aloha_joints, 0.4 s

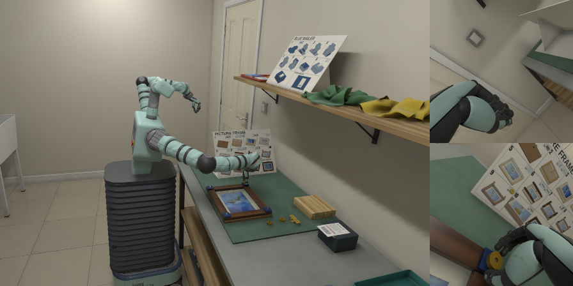R joints 61 69 -53 77 139 -79 -42, 549 -312 897, 0 0 -100, 26 97 0, 32, tips 12 17 104, 20 62 106, 5 62 105. L joints 36 140 -18 120 139 -53 35, 411 361 1156, 1 0 -100, -100 3 -1, 0, tips 12 -36 104, 20 -41 105, 6 -43 105. Torso joints 220. Base. Camera -103 -1666 1635, 30 90 -33, 95 -30 5
[0.629, 2.446, -0.315, 2.102, 2.421, -0.922, 0.619, 0.00, 0.012, -0.036, 0.104, 0.020, -0.041, 0.105, 0.006, -0.043, 0.105, 1.072, 1.213, -0.918, 1.342, 2.424, -1.374, -0.731, 0.40, 0.012, 0.017, 0.104, 0.020, 0.062, 0.106, 0.005, 0.062, 0.105, 0.220, 0.000, 0.000, 0.000]

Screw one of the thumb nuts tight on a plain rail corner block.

[0.633, 2.447, -0.318, 2.104, 2.423, -0.923, 0.619, 0.00, 0.012, -0.039, 0.103, 0.019, -0.040, 0.105, 0.006, -0.041, 0.104, 1.242, 0.969, -0.955, 0.926, 2.731, -2.095, -1.104, 0.40, 0.012, 0.017, 0.104, 0.020, 0.062, 0.106, 0.005, 0.061, 0.105, 0.220, 0.000, 0.000, 0.000]
